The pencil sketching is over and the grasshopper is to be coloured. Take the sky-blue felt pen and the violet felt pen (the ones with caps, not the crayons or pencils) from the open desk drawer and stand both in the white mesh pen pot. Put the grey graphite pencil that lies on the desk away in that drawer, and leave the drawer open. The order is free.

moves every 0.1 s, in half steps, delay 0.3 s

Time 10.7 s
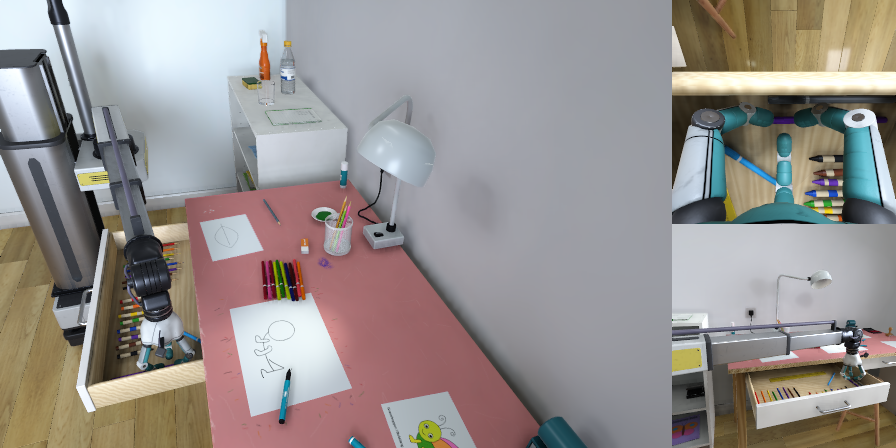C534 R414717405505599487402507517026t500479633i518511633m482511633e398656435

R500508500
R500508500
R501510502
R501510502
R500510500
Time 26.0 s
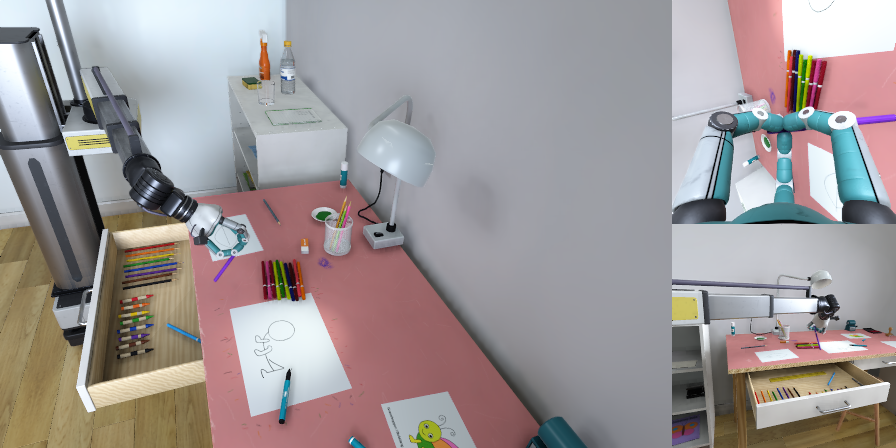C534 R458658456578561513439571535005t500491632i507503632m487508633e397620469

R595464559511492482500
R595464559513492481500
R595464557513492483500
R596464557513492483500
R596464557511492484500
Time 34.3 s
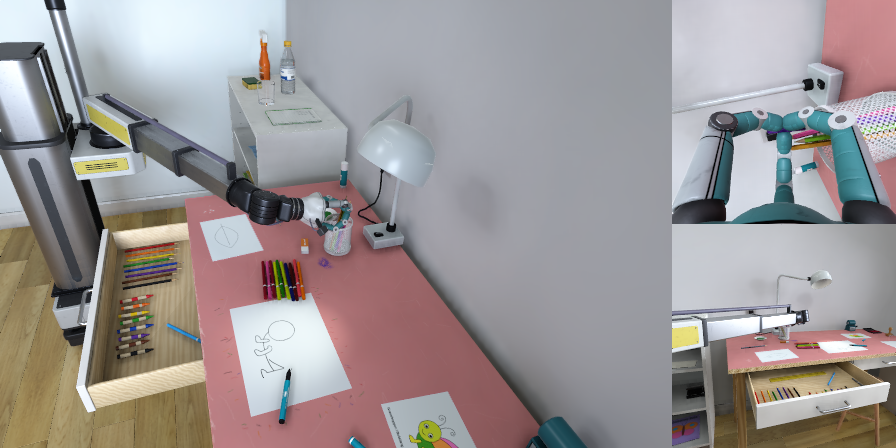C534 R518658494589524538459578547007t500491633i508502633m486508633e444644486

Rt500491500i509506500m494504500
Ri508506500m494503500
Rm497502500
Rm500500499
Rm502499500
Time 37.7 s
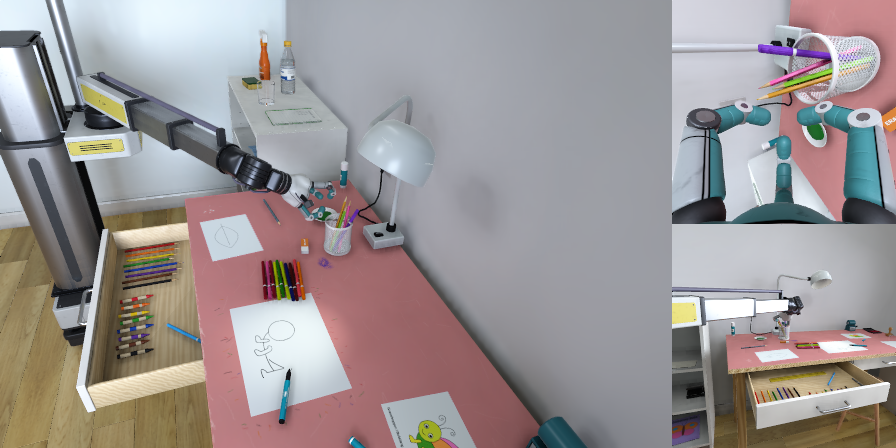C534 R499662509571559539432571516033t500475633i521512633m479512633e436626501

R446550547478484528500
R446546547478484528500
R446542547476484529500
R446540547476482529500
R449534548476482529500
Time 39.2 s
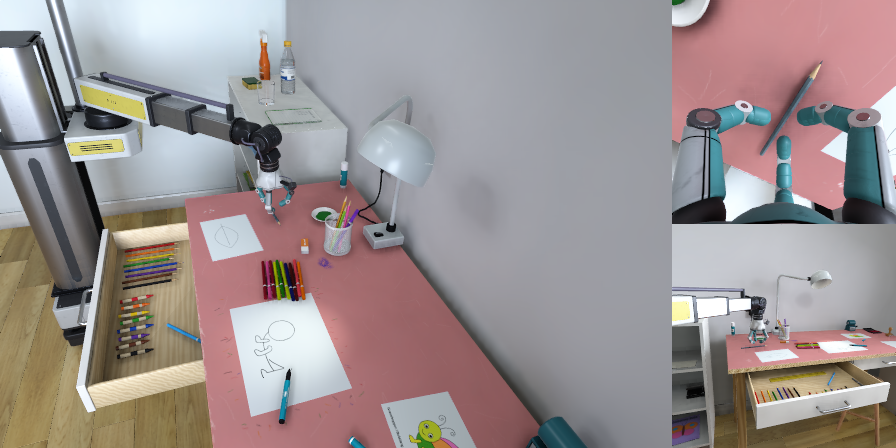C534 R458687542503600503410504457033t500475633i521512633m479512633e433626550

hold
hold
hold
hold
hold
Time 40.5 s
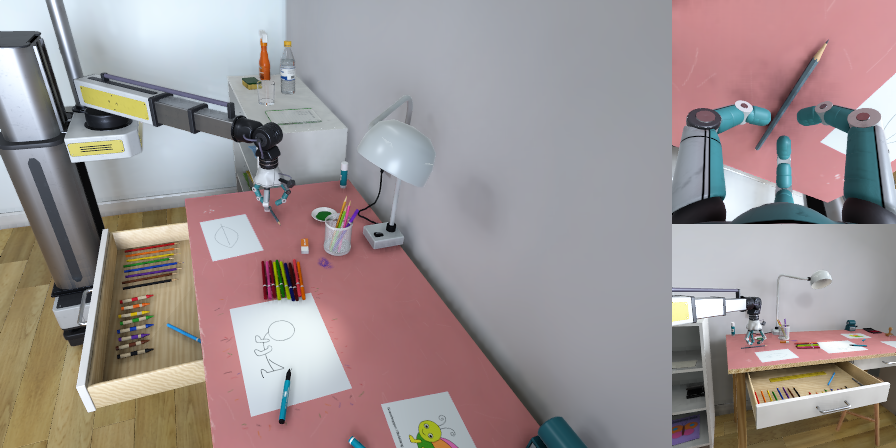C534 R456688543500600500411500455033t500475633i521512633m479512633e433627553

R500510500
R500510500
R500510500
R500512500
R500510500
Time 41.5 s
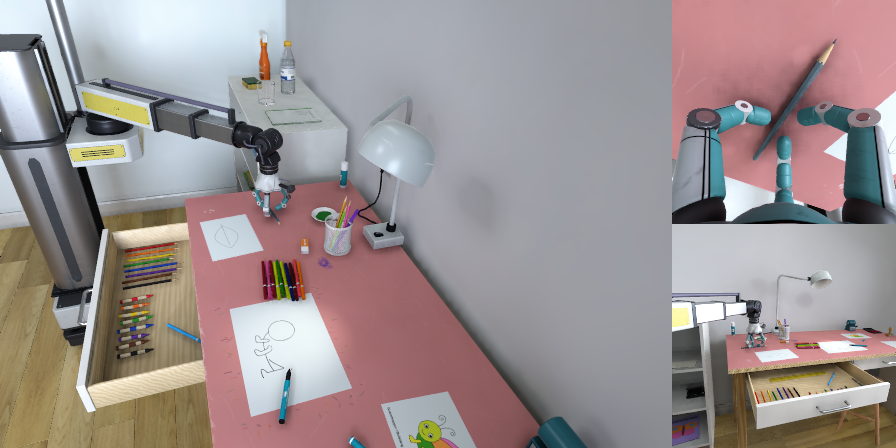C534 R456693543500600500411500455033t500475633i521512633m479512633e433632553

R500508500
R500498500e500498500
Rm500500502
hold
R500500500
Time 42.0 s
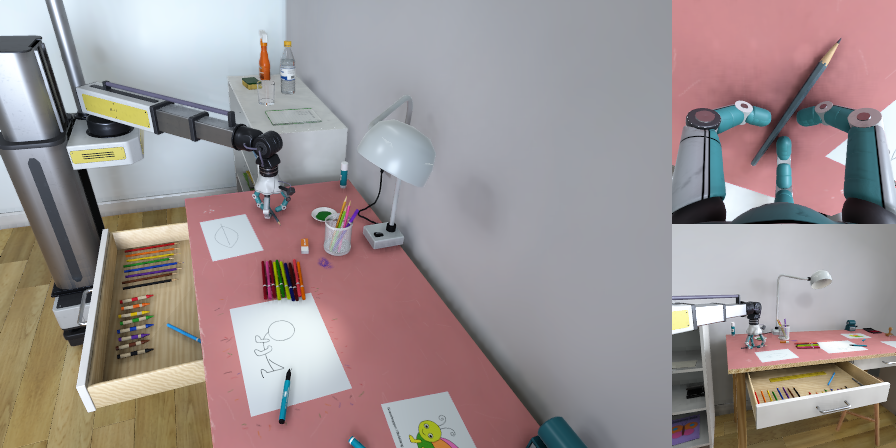C534 R456695543500600500411500455032t500476631i521512631m479512631e433634553

hold
Rt500504500i497499500m503499500
Rt500505500i496498500m504498500
Rt500505500i496497500
Rt500504500i496497500m504497500
Rt500503500i496497500m504497500
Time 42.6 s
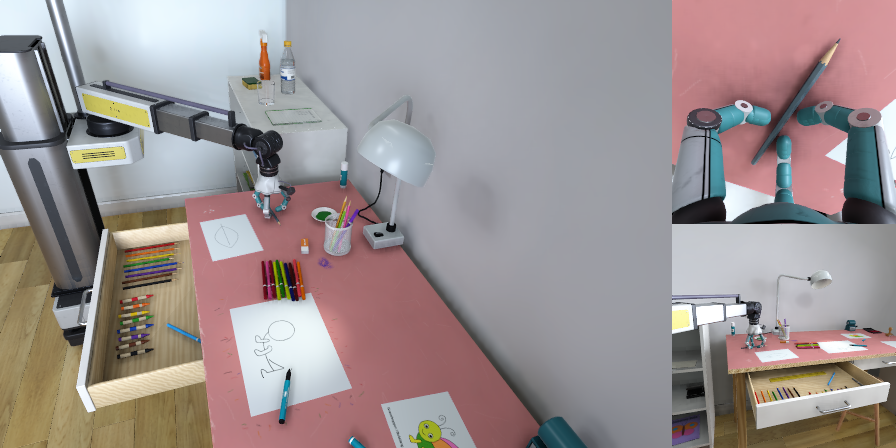C534 R456694543500600500411500455030t500477633i520512633m480512633e433633553

Rt500503500i495498500m504497500
Rt500504500i495498500m504498500
Rt500504500i495498500m504498500
Rt500504500i496497500m504498500
Rt500504500i496497500m504498500
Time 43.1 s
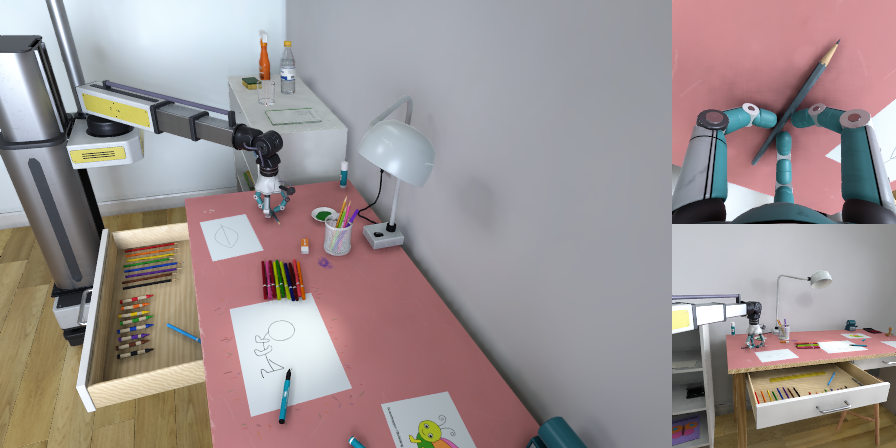C534 R456694543500600500411500455017t500483633i514508633m486508633e433633553

Rt500499500i496497500m504497500
Ri495497500m504497500
Rm504497500
Ri496497500m505497500
Rt500502499i499499499m501499499
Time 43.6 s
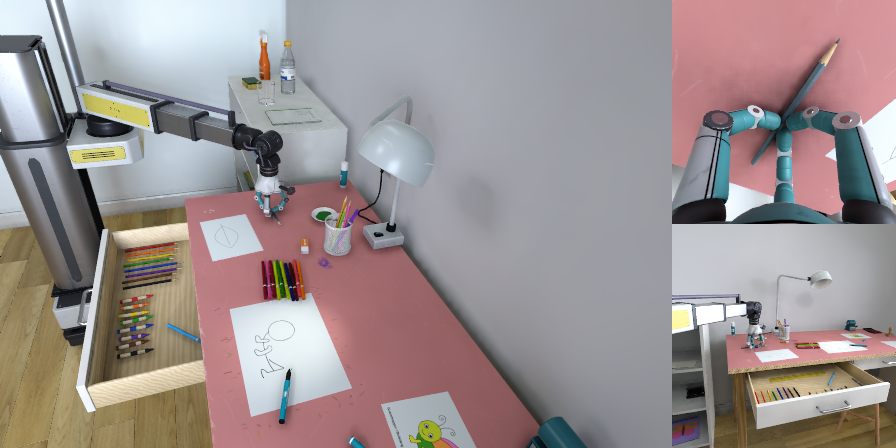C534 R456694543500600500411500455008t500486633i509506633m491506633e433633553

Rt500504498i496497497m504498497
Rt500505498i495497496m504498496
Rt500505498
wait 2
R500496500
R500484500e500484500
R500468500e500468500
R500458500e500460500
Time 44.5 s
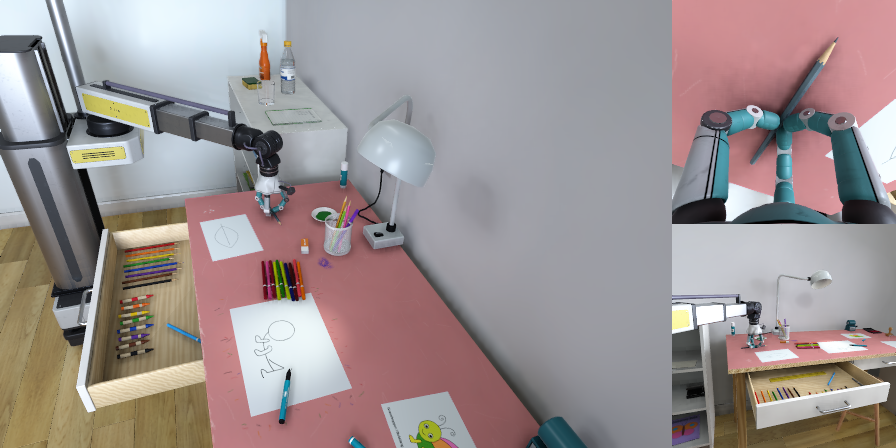C534 R456694543500600500411500455004t500486633i506504633m493504633e433633553

R500462500e500462500
R500478500e500478500
hold
hold
R493500492500492500500
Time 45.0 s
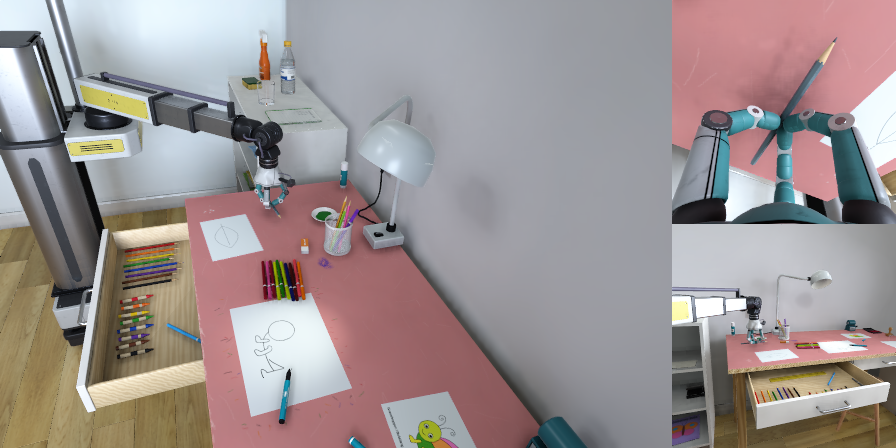C534 R456686543500600500411500455004t500486632i506504633m493505633e433625553

R486500482500482500500
R477500468500470500500
R472500461500464500500
R469500457500460500500
R469500457500460500500
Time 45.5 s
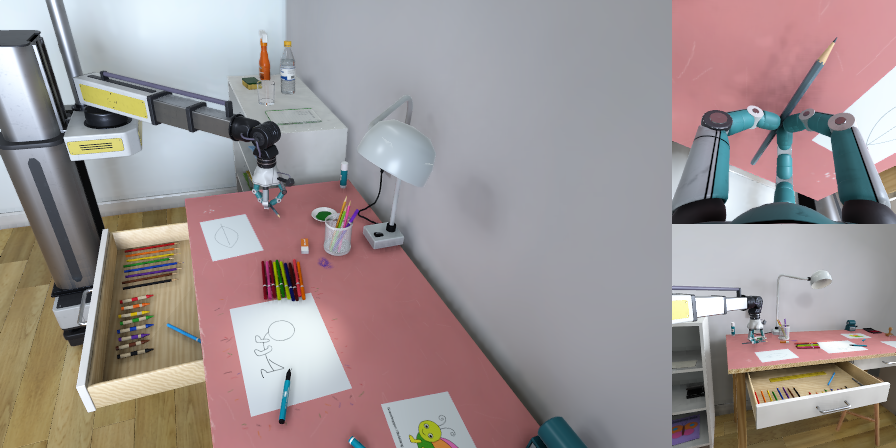C534 R453686540500600500416500446004t500486632i506504633m493505633e431625550

R469500457500460500500
R469500456499460503500
R469500456499458503500
R469500457500458500500
R467500458500460500500
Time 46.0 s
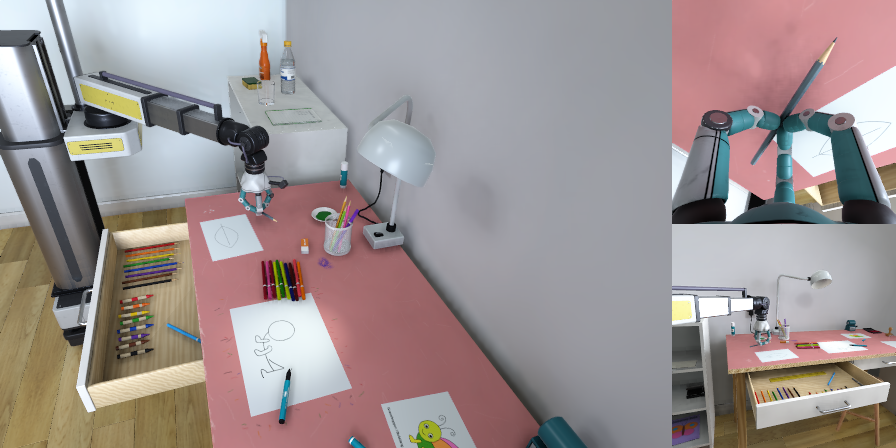C534 R446686529500600500440500420004t500486632i506504633m493505633e424625541

R467500458500460500500
R469500456500460500500
R469500456500460500500
R469500457498460501500
R469500457499460503500
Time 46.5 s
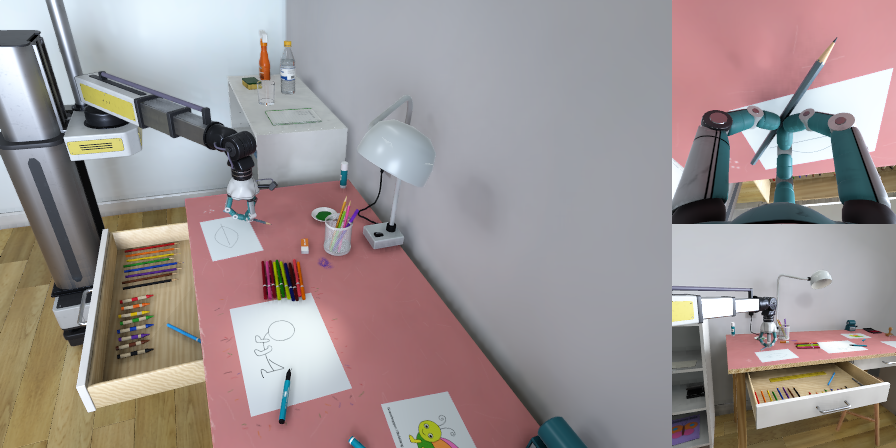C534 R438686518500600500471500404004t500486632i506504633m493505633e417625532

R469500457501460502500
R469500456500460500500
R469500457500458500500
R469500457500458500500
R469500457500460500500
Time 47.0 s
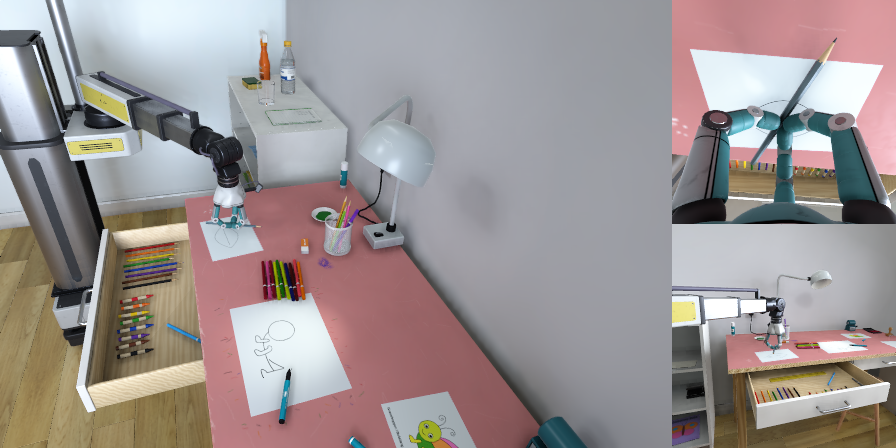C534 R430686507500600500506500400004t500486632i506504633m493505633e411625522

R469500456500460500500
R469500457498460501500
R469500457499460503500
R469500457501460502500
R469500456500460500500
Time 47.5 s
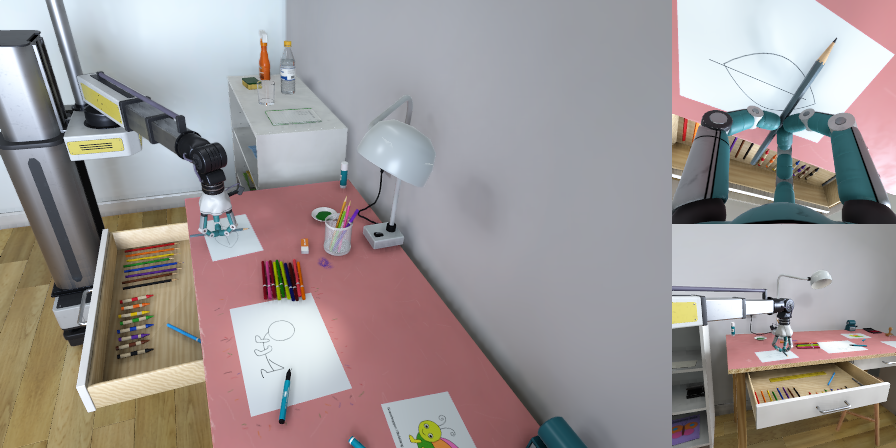C534 R423686496500600500540500409004t500486632i506504633m493505633e404625512

R469500457500460500500
R467500458500460500500
R469500457500458500500
R469500457500458500500
R470500459498460501500
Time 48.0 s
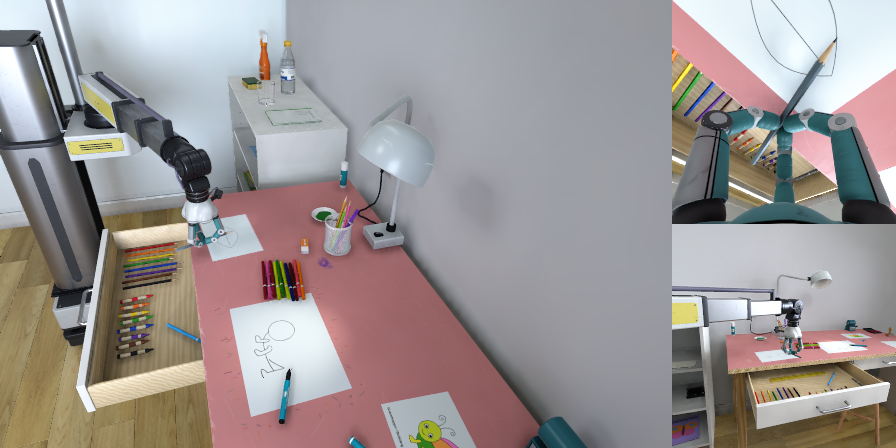C534 R415686485500600500569500428004t500486632i506504633m493505633e398625503

R469500457499460503500
R469500457500460500500
R469500457500460500500
R469500457500460500500
R472500459501460502500
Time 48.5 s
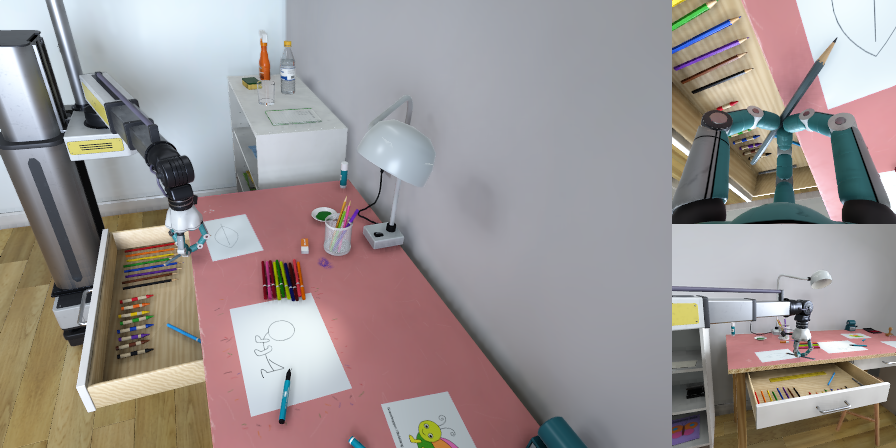C534 R408686474500600500590500457004t500486632i506504633m493505633e392625493

R472500461501462502500
R474500464498464501500
R478500471498472501500
R485500480500480500500
R492500490500490500500
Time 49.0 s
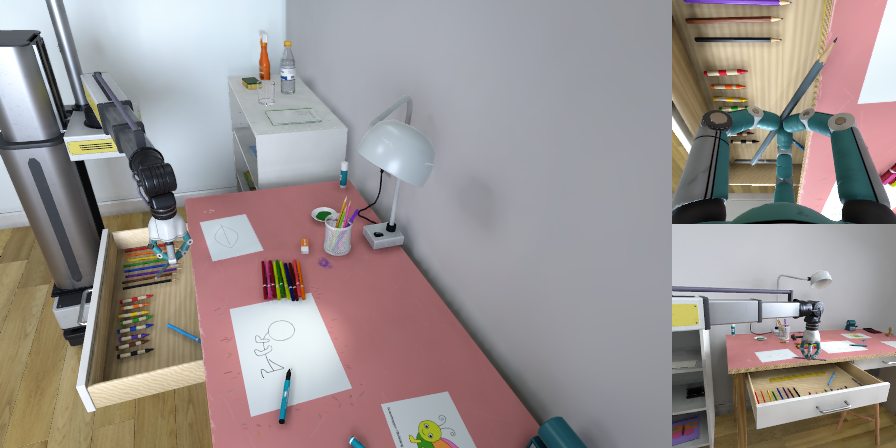C534 R401686464500600500599500489004t500486632i506504633m493505633e386625484

hold
hold
hold
hold
R500504500
R500514500e499514498
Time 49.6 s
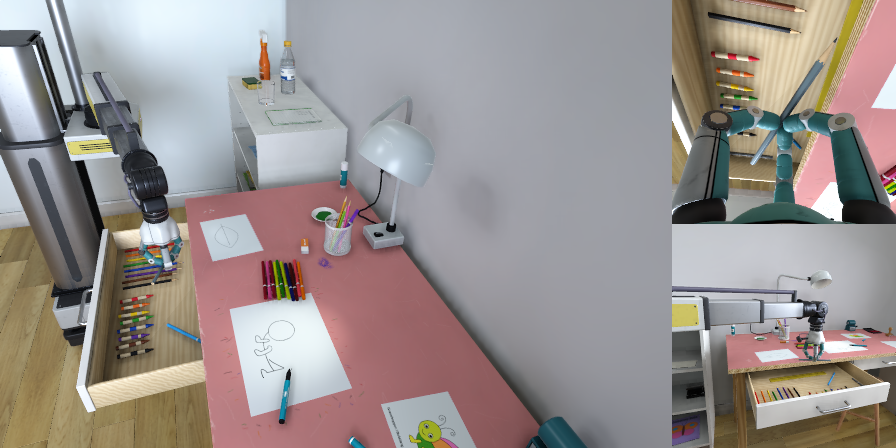C534 R399686461500600500600500498004t500486632i506504633m493505633e384625482

R500528500e499528498
R500542500e499540498
R500554500e499548498
R500564500e499550498
R500560500e499548498
R500560500e499548498
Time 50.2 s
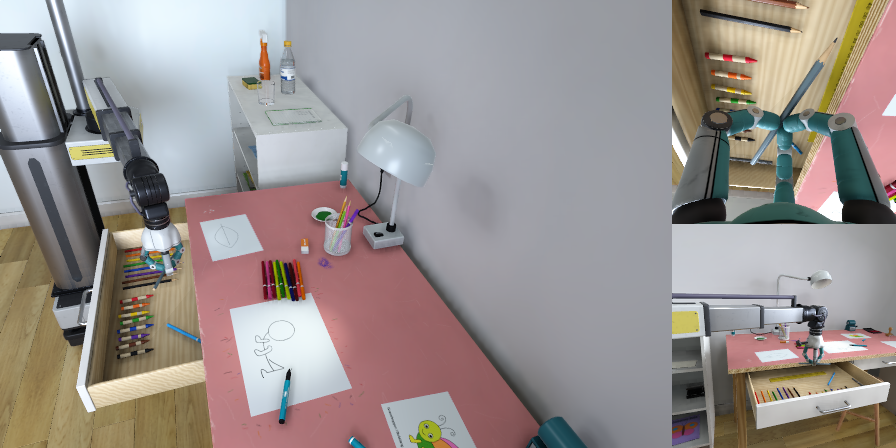C534 R399694461500600500600500498004t500486632i506504633m493505633e384632482

R500562500e499548498
R500562500e499548498
R500560500e499548498
R500560500e499548498
R500560500e500548500
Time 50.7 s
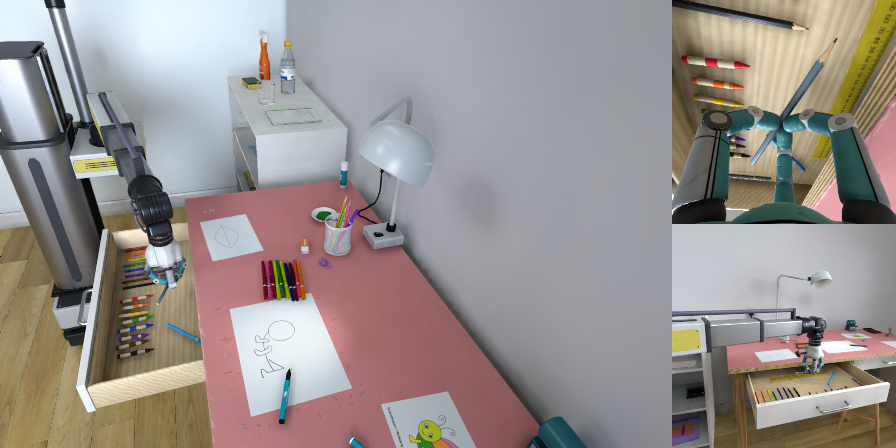C534 R399706461500600500600500498004t500486632i506504633m493505633e384645481

R500556500e500548500
R500548500e500548500
R500532500e500532500
hold
hold
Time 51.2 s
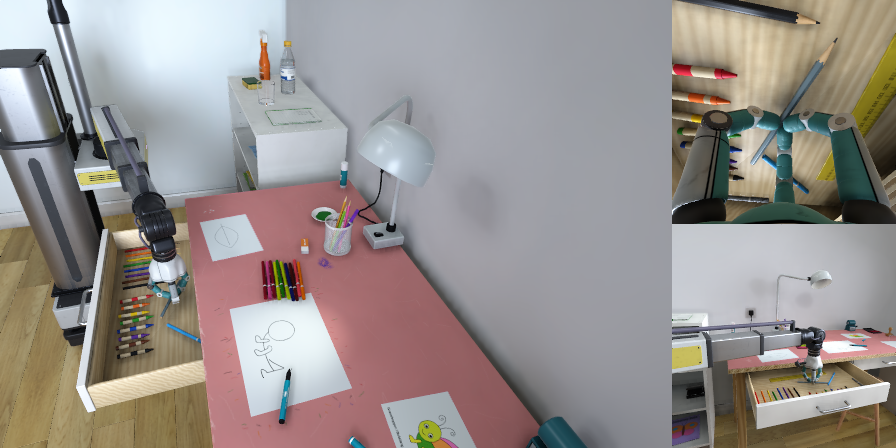C534 R399719461500600500600500498004t500486632i506504633m493505633e384657481

hold
hold
hold
Rt500501499i498498497m502498498
Rt500498500i505502499m496501499
Rt500495500i510505499m491504500
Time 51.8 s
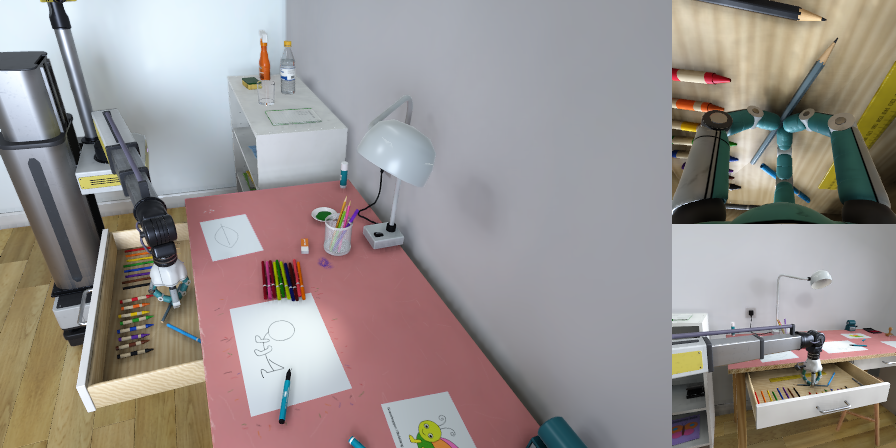C534 R399720461500600500600500498004t500486632i506504633m493505633e384659481

Rt500494500i510505500m490505500
Ri508504501m492504501
hold
Rm499501500
hold
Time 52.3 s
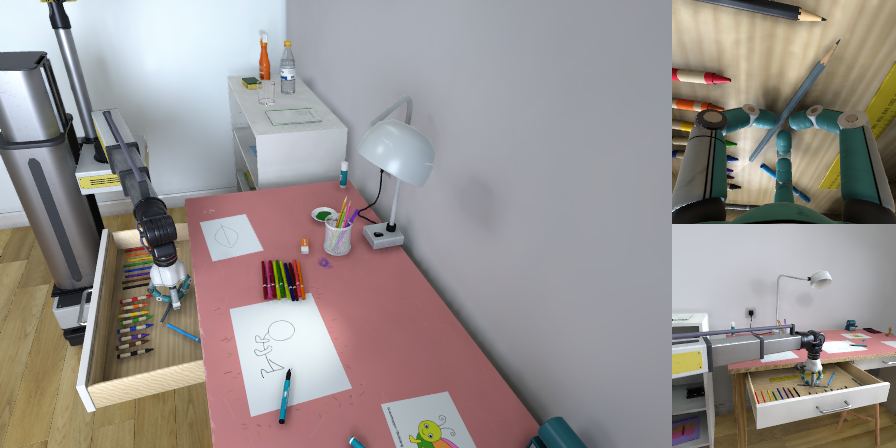C534 R399720461500600500600500498021t500481632i515509632m484509632e384659481

Rt500501500
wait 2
R500498500
R500488500e500488500
R500476500e500476500
R501472502e500472500
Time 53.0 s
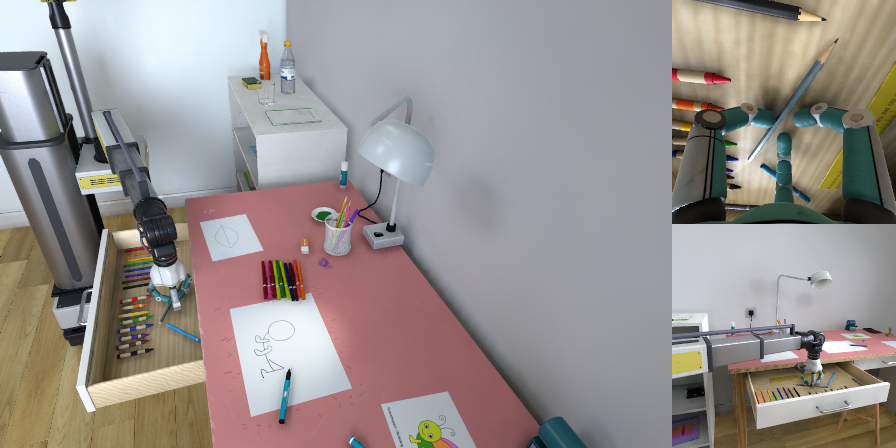C534 R399720461500600500600500498023t500481632i517510633m483510632e384659481

R501482502e500482500
hold
hold
R504500480500498500500t500498501m499501501
R509500457498494501500t500495501i504502500m496502501
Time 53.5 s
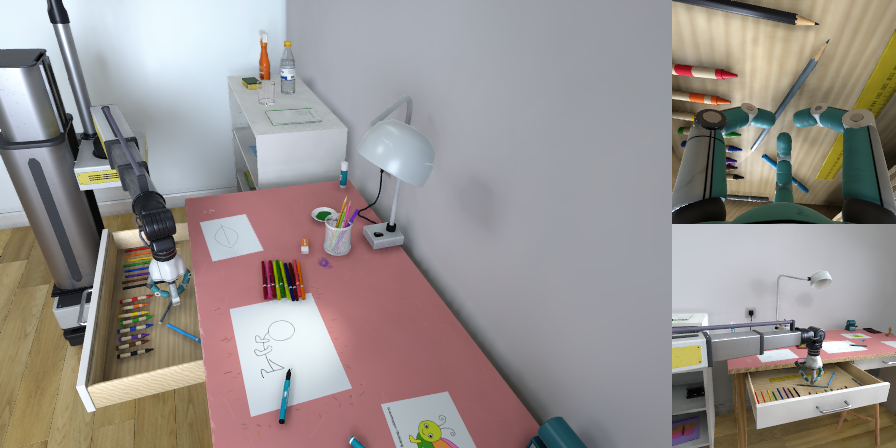C534 R399716461500600500600500498023t500481632i517510633m483510632e384654482

R514500432497492503500t500495500m495502500
R516500419495492504500m496502500
R518500414493492504500i502501500
R516498421492492502500
R514498439494492502500
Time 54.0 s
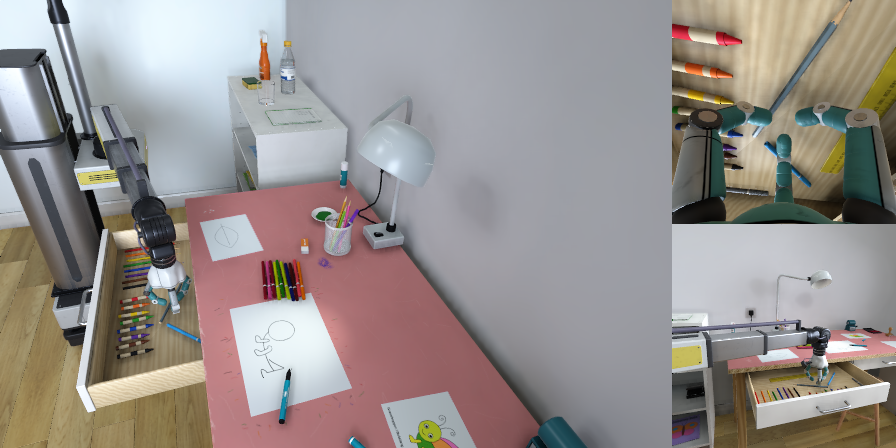C534 R401716449498600498600502502031t500476633i520512633m480512633e388655471

R508500455496494501500
R505500477
R501500491
hold
hold
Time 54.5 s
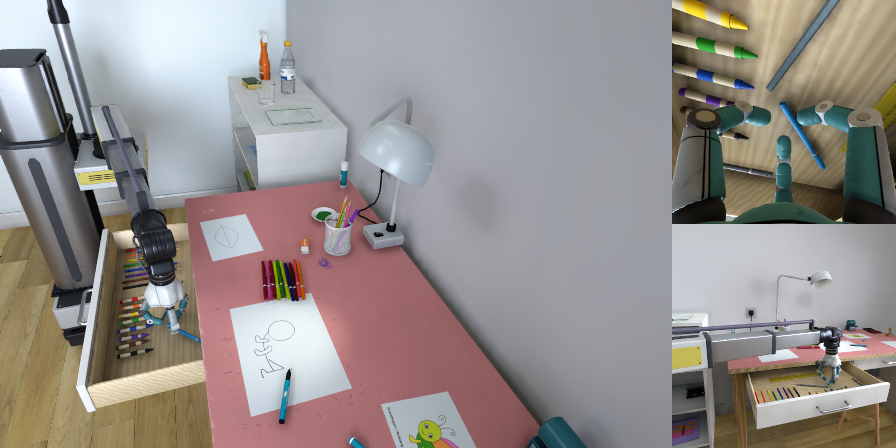C534 R404716435497600494600503508033t500476632i521512633m479512633e392655460

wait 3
R501502502
R500504500
R500506500
R500508500
R500510500
R500510500
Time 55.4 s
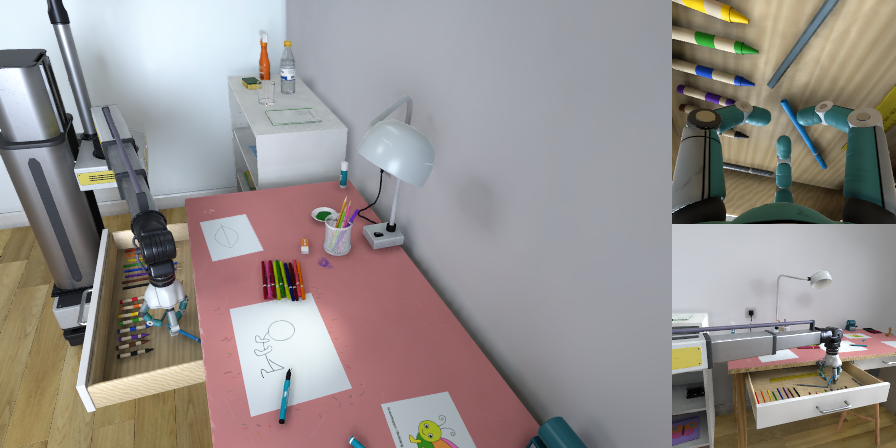C534 R404717435497600494600503508033t500476632i521512633m479512633e392655460

R500510500
R500510500
R500510500
R500510500
R500510500
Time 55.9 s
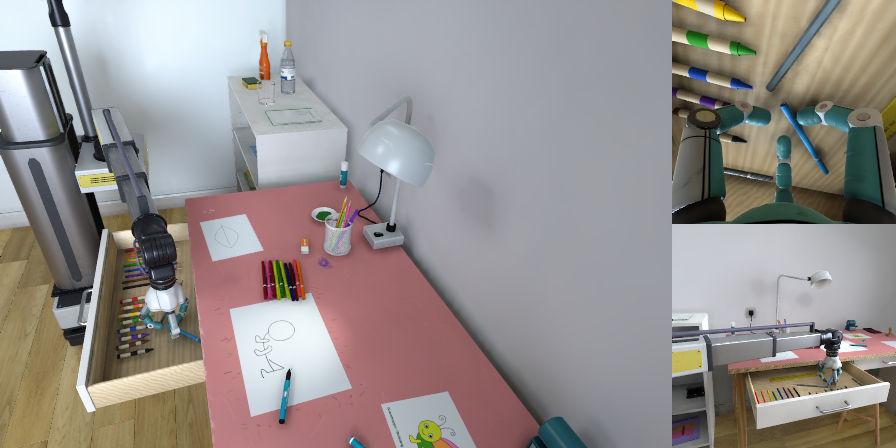C534 R404719435497600494600503508033t500476632i521512633m479512633e392658460

R500508500
R500508500
R500498500e500498500
R499496498i501501502
hold
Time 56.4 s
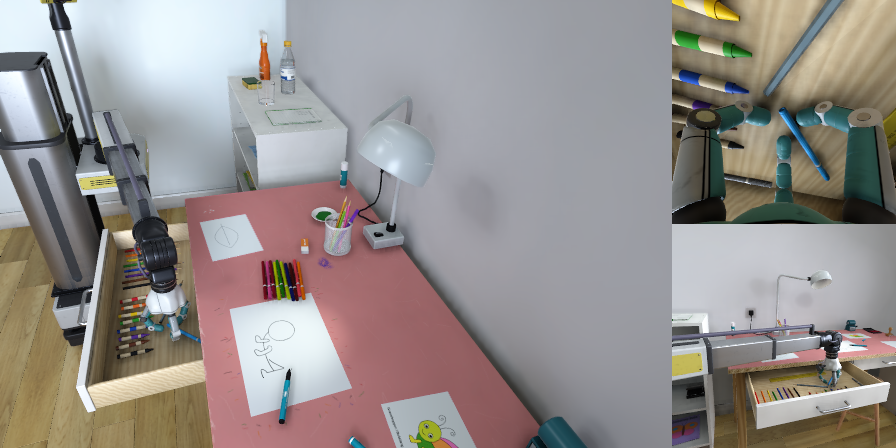C534 R404721435497600494600503508032t500476632i520512631m479512633e392660460

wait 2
Rt500503500i497499500m503498500
Rt500505500i496498500m504497500
Rm505497500
Rt500504500i496497500m505498500
Rt500503500i496497500m505498500
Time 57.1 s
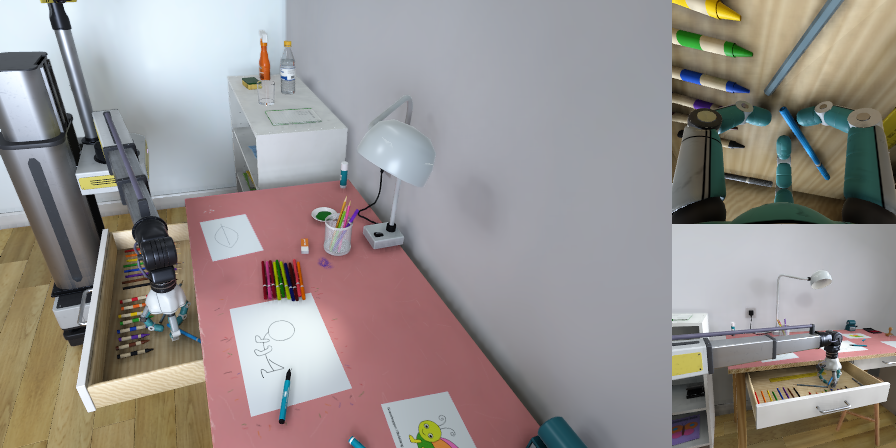C534 R404721435497600494600503508029t500478632i519512632m480511633e392660460

Rt500503500i496497500m505498500
Rt500503500i496498500m504497500
Rt500504500i496498500m504497500
Rt500504500i496498500m504497500
Rt500504500i496498500m505497500
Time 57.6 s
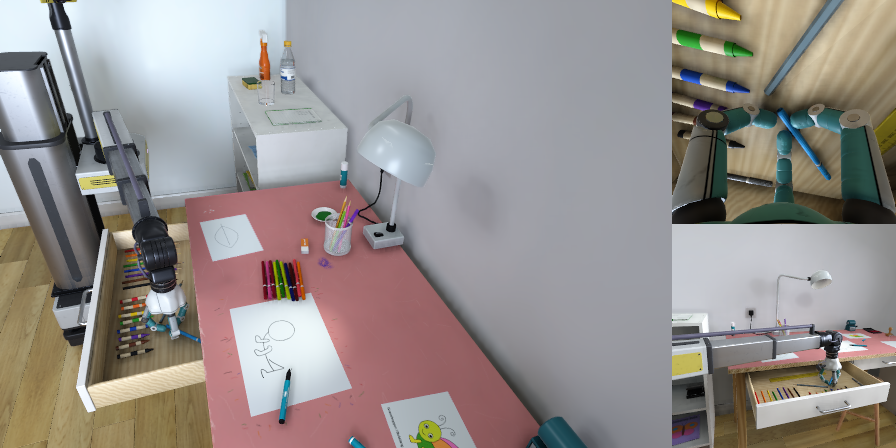C534 R404721435497600494600503508016t500483632i514508633m487508633e392660460

Rt500504500i500500499m505497500
Rt500505500i500500499m505498499
Rt500505500m506498499
Rt500505500
Rt500505500i499500500
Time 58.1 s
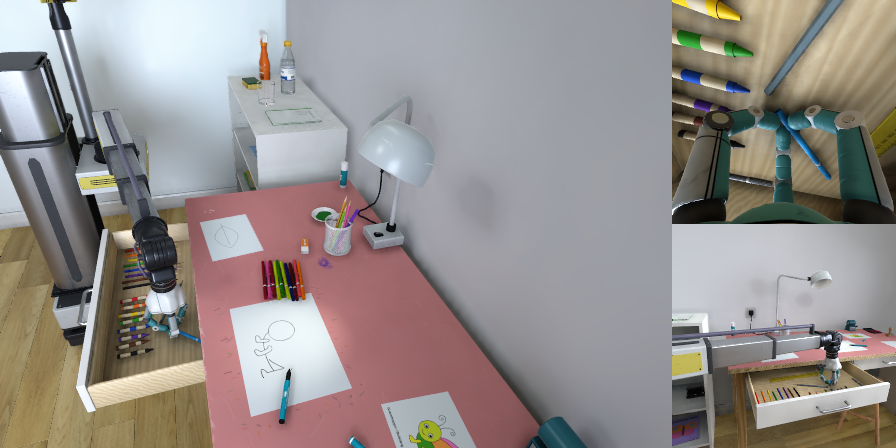C534 R404721435497600494600503508008t500488633i513507633m492504634e392659460

Rt500501499i499499499m502500498
Rt500502497i496497497m505498496
Rt500503496i494496496m506497495
hold
Rt500503498
hold
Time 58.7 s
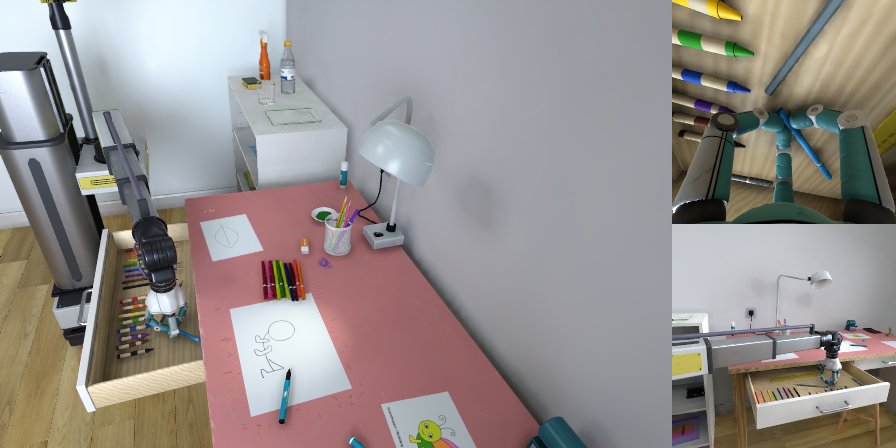C534 R404721435497600494600503508005t500491633i514508633m494503633e392660460

hold
R500496500
R500486500e500486500
R500474500e500474500
R500472500e500472500
R500482500e500482500
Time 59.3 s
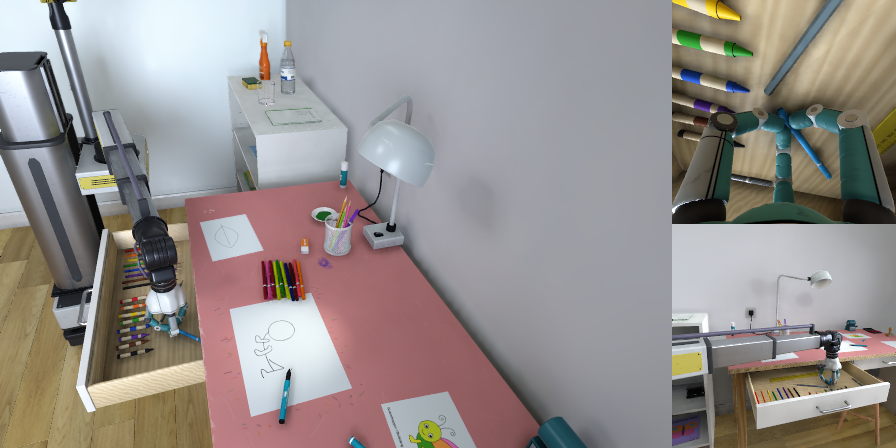C534 R404720435497600494600503508005t500492632i514507632m494503633e392659460

hold
hold
R491500497
R479500492
R467498490
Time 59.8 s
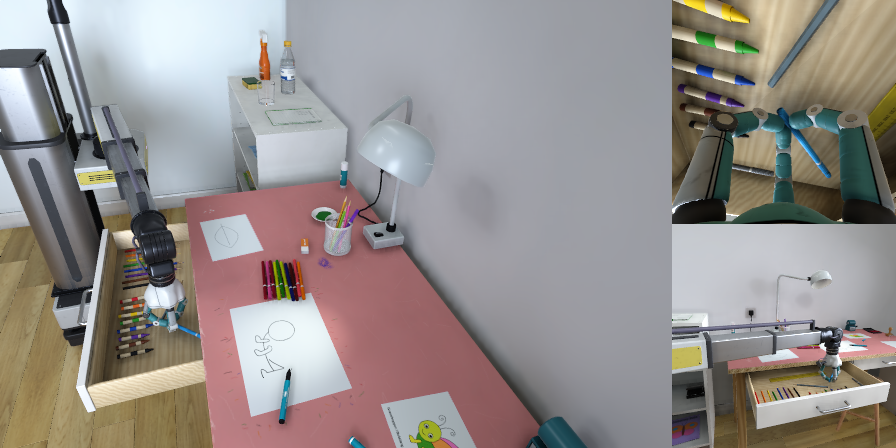C534 R404716435497600494600503508005t500492632i514507632m494503633e392655460

R465498488
R469500489
R476500491
hold
hold
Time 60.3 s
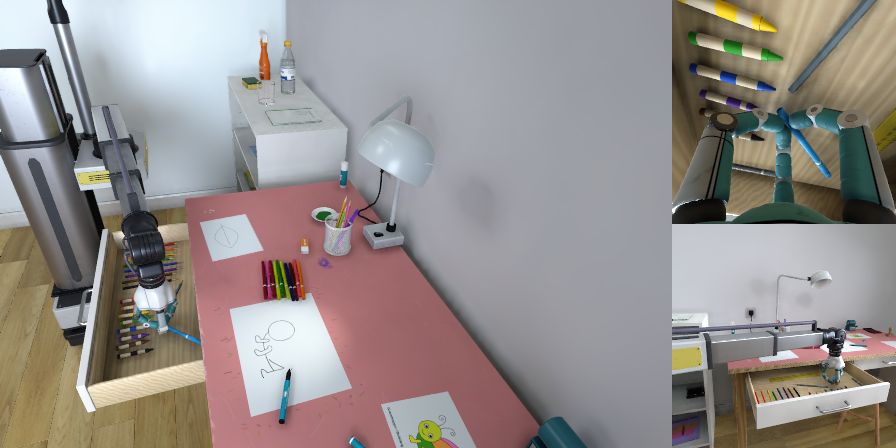C534 R397716432497600494600503508005t500492632i514507632m494503633e386655458

R500500500
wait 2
R500498500
R500488500e500488500
R500474500e500474500
R500458500e500462500
R500446500e501454502
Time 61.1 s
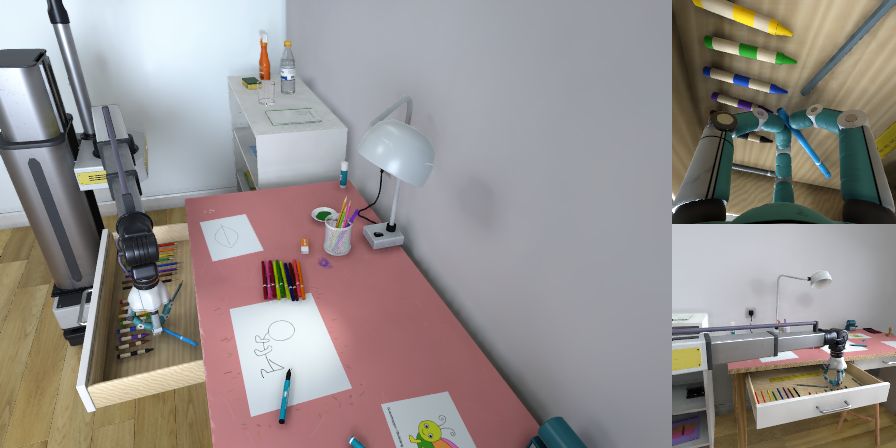C534 R396716432497600494600503508005t500492632i514507632m494503633e385654457

R500436500e501450502
R500438500e501452502
R500440500e501452502
R500438500e500452500
R500438500e501452502
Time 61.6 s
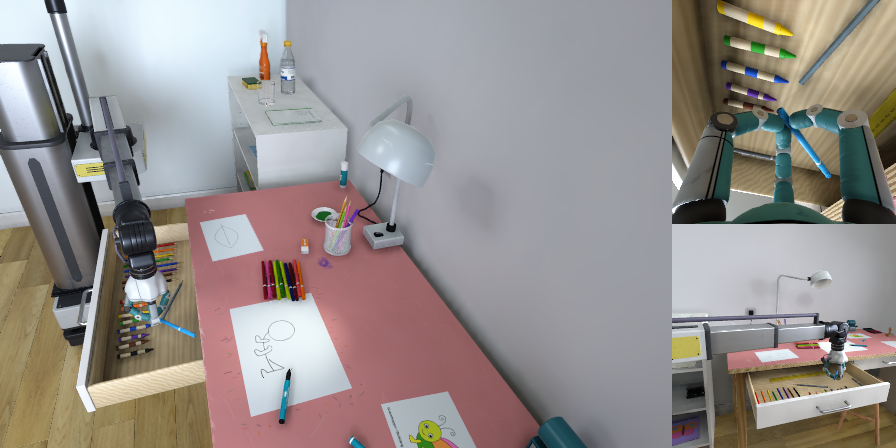C534 R396705432497600493600504508005t500492632i514507632m494503633e385643457

R500440500e500452500
R500438500e501452502
R501440502e500452500
R500440500e500452500
R500442500e500452500
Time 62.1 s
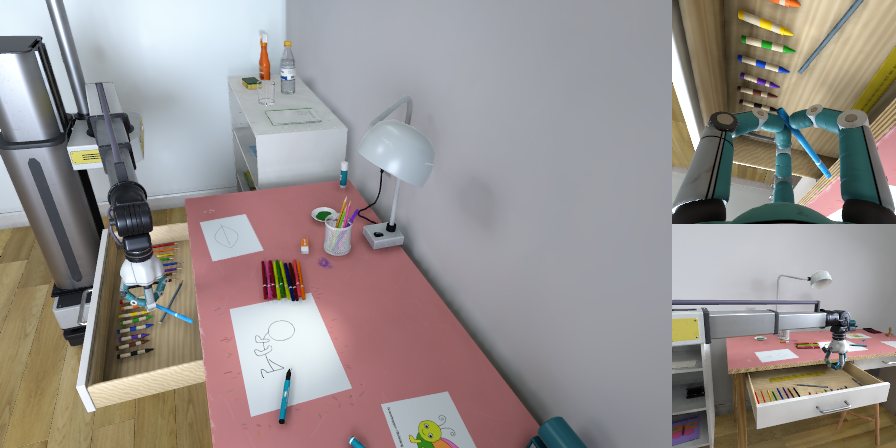C534 R396693432497600493600504508005t500492632i514507632m494503633e385630457

R500450500e499452498
R500462500e499462498
hold
hold
hold
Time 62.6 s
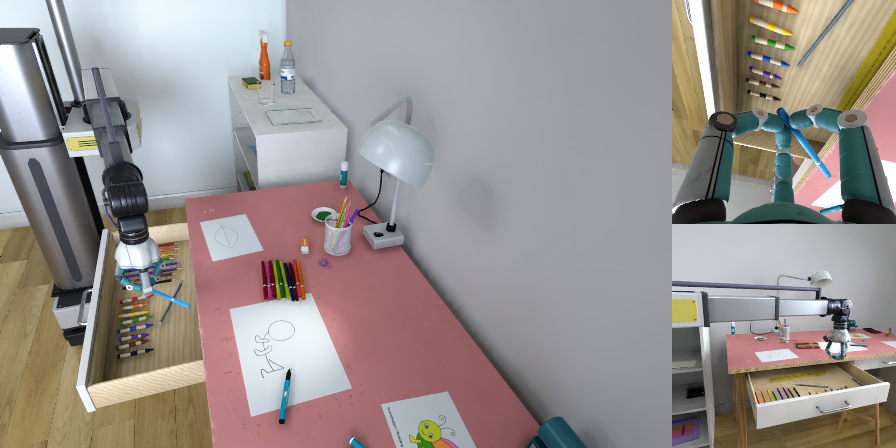C534 R396680432497600494600503508005t500492632i514507632m494503633e385618457

R511500509506506498500
R525500517513514496500
R542500526522522495500
R554498531527526493500
R562496534529528493500
